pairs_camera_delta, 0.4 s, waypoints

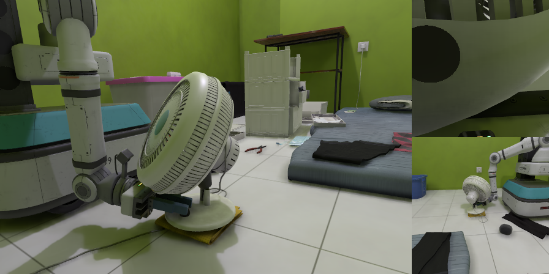R -46 148 542, 97 18 -19, -22 20 -95, 22. Camera 309, -5 -98 -19

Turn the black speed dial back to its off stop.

position x=+0 y=+0 z=+0 rotation rx=+0.0 ry=+0.2 rz=+0.1 grip=-4
